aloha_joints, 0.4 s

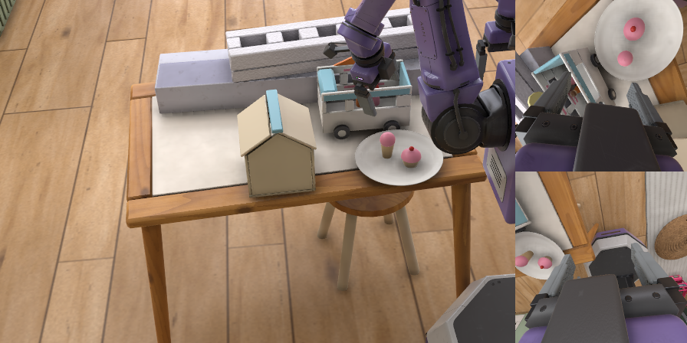R joints 117 11 71 97 89 89 -127, 422 43 677, 0 0 -100, 0 -100 0, 94. L joints 170 8 -22 131 39 -38 -167, 407 316 664, 23 -26 -94, -73 59 -34, 94. Torso joints 421. Camera -974 560 1655, 76 3 -65, -4 -100 -8
[2.963, 0.144, -0.377, 2.291, 0.676, -0.663, -2.910, 1.00, 2.043, 0.185, 1.245, 1.698, 1.560, 1.557, -2.224, 1.00, 0.421]

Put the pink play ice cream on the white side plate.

done
